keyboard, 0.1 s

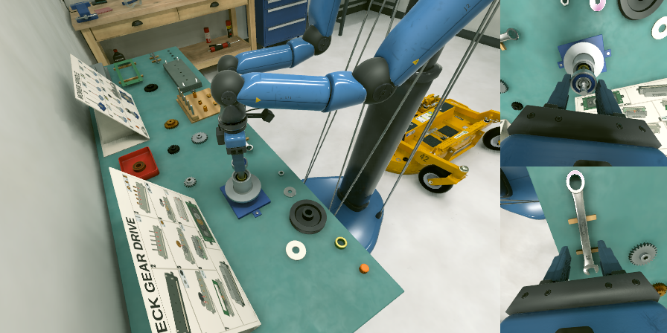R -96 596 772, 0 100 0, -86 0 -50, 50. L -66 495 466, 0 100 0, 9 0 -100, 46. Base. Camera 673, -5 75 66, 100 7 0

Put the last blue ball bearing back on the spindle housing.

L> f14 x10
